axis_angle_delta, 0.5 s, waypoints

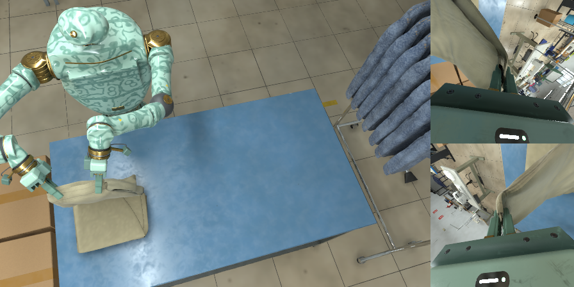R 632 -201 423, 59 43 -69, -75 -4 -66, 6. L 643 -78 414, 61 -29 -73, 77 -1 64, 6. Base. Camera 1048 144 1497, -39 16 -91, 28 96 6

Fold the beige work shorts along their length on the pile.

right position: 1.8 -0.2 -0.1; rotation: 0.00 -0.99 0.14 5.6
left position: 1.7 -0.1 0.0; rotation: -0.03 -0.99 0.16 5.4; gripper: 0.6
base: 0.0 0.0 0.0
